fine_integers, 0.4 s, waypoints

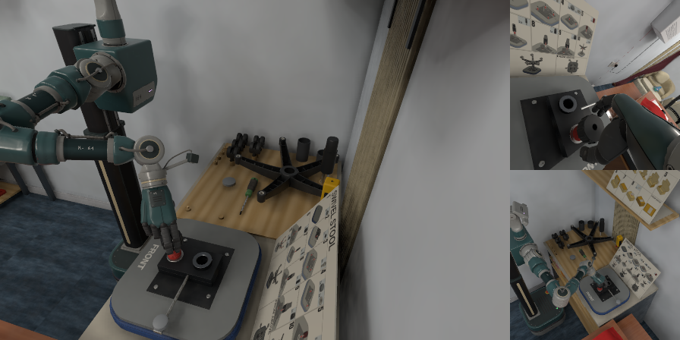R 424 -424 881, -1 -1 -100, 58 -82 0, 67, tips 15 6 124, 24 88 125, 7 88 125, -10 40 59, -22 42 54. Base. Camera 741 -842 1429, -20 80 -57, 97 25 2
42363,-42354,88100,29903,9491,-145,6698,1547,640,12417,2439,8844,12505,682,8832,12503,-994,3996,5934,-2216,4157,5353,0,0,0

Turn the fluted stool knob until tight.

42326,-42377,88198,24757,19365,-61,6648,1521,634,12444,2393,8821,12556,682,8748,12555,-996,4003,6337,-2150,3973,5915,-9,-19,1
